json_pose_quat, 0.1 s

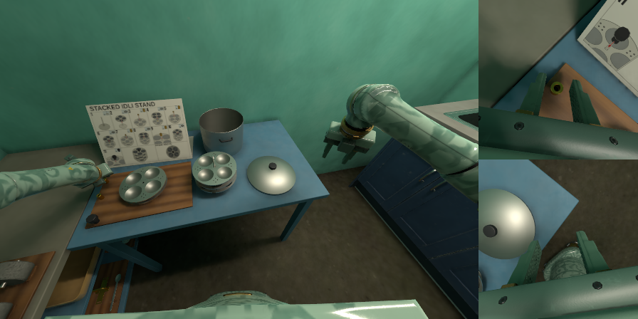R 485 -333 243, 14 -11 -98, -51 -86 2, 50. L 576 597 48, 48 42 -77, 66 -75 -1, 34. Base. Head -2 47. Camera 129 -3 624, 68 -2 -73, -3 -100 0
{"right": {"position": [0.485, -0.333, 0.243], "rotation": [0.034, 0.962, -0.260, 0.081], "gripper": 0.050}, "left": {"position": [0.576, 0.597, 0.048], "rotation": [0.122, -0.881, -0.329, -0.319], "gripper": 0.034}, "base": [0.000, 0.000, 0.000], "head": [-0.034, 0.821]}

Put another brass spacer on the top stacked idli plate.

{"right": {"position": [0.486, -0.333, 0.243]}, "left": {"position": [0.577, 0.597, 0.031], "rotation": [0.122, -0.881, -0.328, -0.319]}}
